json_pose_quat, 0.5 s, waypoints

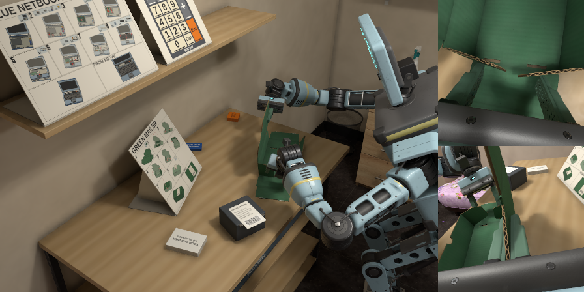R 634 -75 153, -3 98 -21, 100 5 7, 2. L 544 139 41, 25 -52 -81, -96 -3 -28, 70. Base. Camera 348 1494 1075, 25 -79 -55, -96 -29 -2
{"right": {"position": [0.634, -0.075, 0.153], "rotation": [0.436, -0.522, -0.577, -0.453], "gripper": 0.002}, "left": {"position": [0.544, 0.139, 0.041], "rotation": [0.092, 0.658, -0.689, 0.290], "gripper": 0.070}, "base": [0.000, 0.000, 0.000]}

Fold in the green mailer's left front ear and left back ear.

{"right": {"position": [0.635, -0.076, 0.152], "rotation": [0.428, -0.524, -0.579, -0.455], "gripper": 0.000}, "left": {"position": [0.558, 0.082, 0.042], "rotation": [0.163, 0.671, -0.678, 0.251], "gripper": 0.110}}
